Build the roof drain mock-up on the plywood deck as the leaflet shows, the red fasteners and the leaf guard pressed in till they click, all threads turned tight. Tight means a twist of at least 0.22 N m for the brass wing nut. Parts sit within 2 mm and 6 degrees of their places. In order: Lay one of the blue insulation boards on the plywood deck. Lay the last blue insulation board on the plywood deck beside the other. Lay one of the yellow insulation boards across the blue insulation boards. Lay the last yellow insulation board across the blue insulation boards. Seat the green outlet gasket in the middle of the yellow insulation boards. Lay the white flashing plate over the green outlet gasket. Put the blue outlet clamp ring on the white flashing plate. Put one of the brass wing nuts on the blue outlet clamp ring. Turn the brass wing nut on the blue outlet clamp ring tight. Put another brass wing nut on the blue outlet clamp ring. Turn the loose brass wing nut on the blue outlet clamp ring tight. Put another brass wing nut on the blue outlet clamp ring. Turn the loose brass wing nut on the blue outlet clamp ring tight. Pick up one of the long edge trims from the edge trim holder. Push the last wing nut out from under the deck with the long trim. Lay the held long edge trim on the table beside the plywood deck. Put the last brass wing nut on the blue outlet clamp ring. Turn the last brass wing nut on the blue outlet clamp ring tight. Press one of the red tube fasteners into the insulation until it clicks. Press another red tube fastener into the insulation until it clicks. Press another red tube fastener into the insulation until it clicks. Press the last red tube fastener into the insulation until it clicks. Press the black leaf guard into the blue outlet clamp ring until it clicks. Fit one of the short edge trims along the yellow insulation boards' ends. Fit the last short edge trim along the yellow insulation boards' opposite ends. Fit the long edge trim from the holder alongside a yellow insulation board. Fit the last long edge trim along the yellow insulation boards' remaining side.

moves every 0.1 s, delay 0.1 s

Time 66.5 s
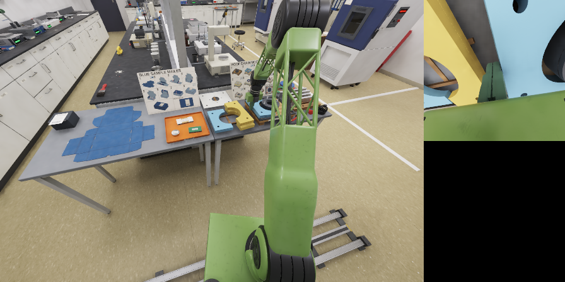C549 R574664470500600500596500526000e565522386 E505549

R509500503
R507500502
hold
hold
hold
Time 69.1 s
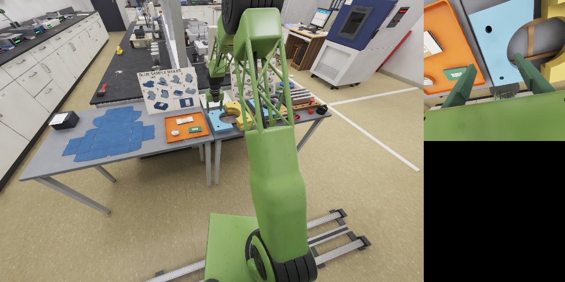C549 R504653453500600500597500526080e523509372 E505549

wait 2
R502513495
R503525490
R503533490
R502532491
R501527495
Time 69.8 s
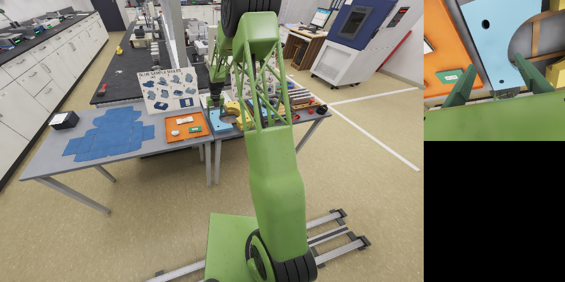C548 R506664449500600500597500526080e522514376 E505549

R501518498
R500509500
R500503500
R500500500
R500500500501500500472
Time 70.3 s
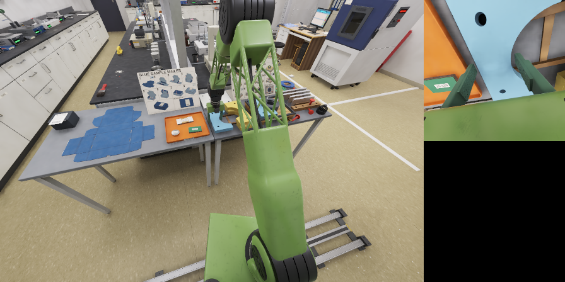C548 R506670448500600500597500526080e522516379 E505549

hold
hold
hold
hold
hold
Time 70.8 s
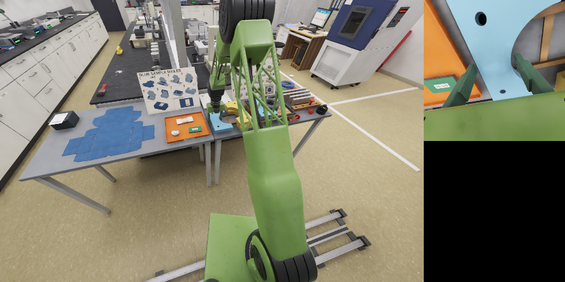C549 R506670448500600500597500526067e522516378 E505549

hold
hold
hold
hold
R500488500
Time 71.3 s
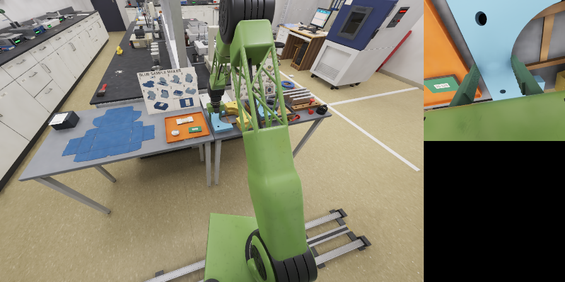C549 R506671448500600500597500526061e522516378 E505549

R500474500
R500457500
R501448501
R505439501499503500500
R512439503499508500500
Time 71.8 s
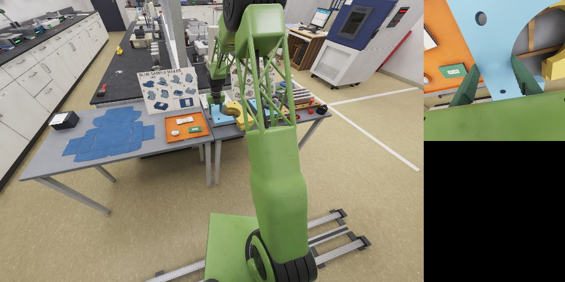C548 R507647448500600500597500524061e525504366 E505549

R528453509500519500500
R545470514500530499500
R556487518500537499500
R560496519501540499500
R562500520501541498500
